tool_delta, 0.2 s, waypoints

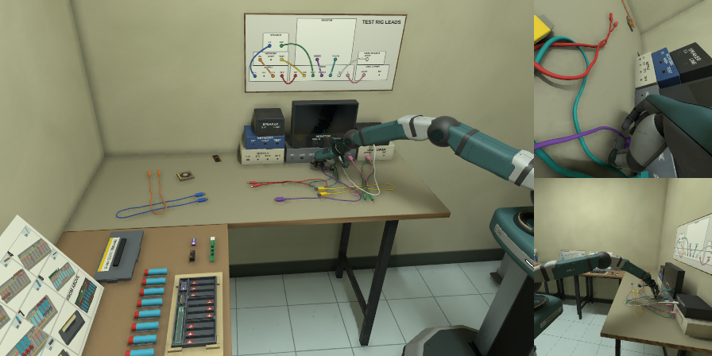R 263 808 1451, 12 91 39, -94 -3 34, 8, tips 17 30 107, 18 63 108, 7 43 74. Base. Camera 1633, 1 51 86, 100 -2 0

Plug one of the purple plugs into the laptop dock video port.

R503500506500500500501t501499500i501495499m500500500 B500500500
